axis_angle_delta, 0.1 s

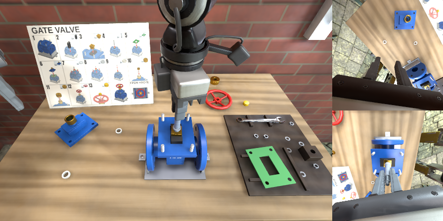R 342 -26 220, 0 0 -100, -97 -23 0, 13. L 300 284 274, 0 0 -100, 64 -77 0, 37. Base. Head 0 49. Camera 118 0 476, 66 0 -75, 0 -100 0

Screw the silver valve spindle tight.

right gripper: 2.3
